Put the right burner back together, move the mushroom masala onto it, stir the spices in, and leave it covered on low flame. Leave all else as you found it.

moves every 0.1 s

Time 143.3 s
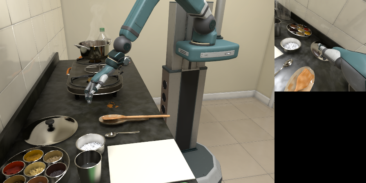C524 R463598456510597476403504476000t565595580i521605624m504607625e534482513

R463505500482519504500
R463505500481518504500
R462505500480518504500
R462505500479517504500
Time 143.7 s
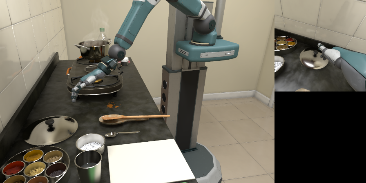C524 R447600455495587451400496502000t565595580i521605624m504607625e528490513

R462506500479516504500
R462506499479515503500
R461507500478515503500
R463507499478513503500
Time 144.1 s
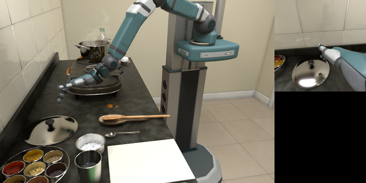C524 R431601454479568430403496525000t565595580i521605624m504607625e521502513

R466506500479511503500
R472504500483508503500
R480503501488506502500
R489502501494503501500
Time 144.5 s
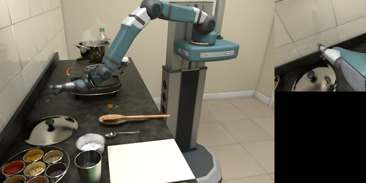C524 R419602453467549419407500538000t565595580i521605624m504607625e516514513

R496501501
R499500501499500501500
hold
R500500500500500500500
